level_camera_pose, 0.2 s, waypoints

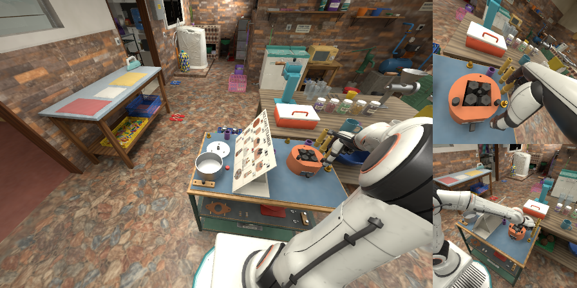R 574 561 489, -3 99 10, 57 -6 82, 80, tips 21 -1 177, 21 139 178, 9 62 106, -14 57 94, -30 55 84. Base. Camera 730, 0 70 71, 100 0 0
R643640372497599510557494582080t500500500i500500500m500500500r500500500l500500500 B500500500

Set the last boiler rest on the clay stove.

R643640372496599510557494582064t500512500i500489500r500500499
